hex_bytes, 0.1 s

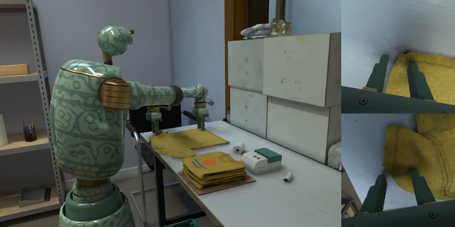R -111 459 1473, -1 100 1, 36 2 -93, 38. L 150 462 1521, 0 100 1, 36 0 -93, 31. Base. Camera 1228, -1 24 97, 100 6 0

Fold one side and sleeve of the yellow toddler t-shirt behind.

7FF80080F800800800A707FD800814800800800B75800800800
